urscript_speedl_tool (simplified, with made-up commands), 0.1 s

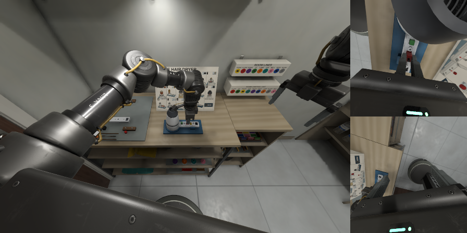R 396 298 281, 0 100 0, 52 0 -86, 110. L 79 571 456, 0 100 0, -1 0 100, 13. Base. Camera 639, 0 76 65, 100 0 0

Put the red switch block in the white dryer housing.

right: speedl(in_tool([0.000, 0.000, 0.000, 0.00, 0.00, 0.00]), a=5)
right: rq_move(0)
left: speedl(in_tool([-0.001, -0.004, 0.021, 0.00, 0.00, 0.00]), a=5)
left: rq_move(234)
set_base([0.000, 0.000, 0.00])
